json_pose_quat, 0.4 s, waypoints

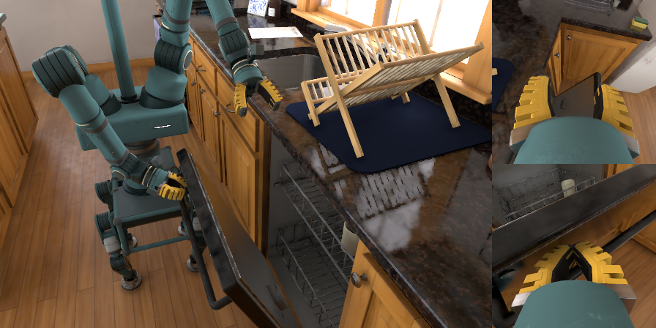R 462 106 742, 47 80 -38, 86 -50 0, 0. L 628 296 1072, 86 3 -50, 4 -100 0, 61. Camera 1370 12 1448, -78 26 -56, 32 95 -1
{"right": {"position": [0.462, 0.106, 0.742], "rotation": [0.276, -0.720, -0.414, -0.483], "gripper": 0.000}, "left": {"position": [0.628, 0.296, 1.072], "rotation": [0.010, -0.867, -0.015, -0.499], "gripper": 0.061}}

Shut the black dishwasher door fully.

{"right": {"position": [0.462, 0.203, 0.782], "rotation": [0.281, -0.719, -0.414, -0.483]}, "left": {"rotation": [0.009, -0.869, -0.016, -0.494], "gripper": 0.060}}
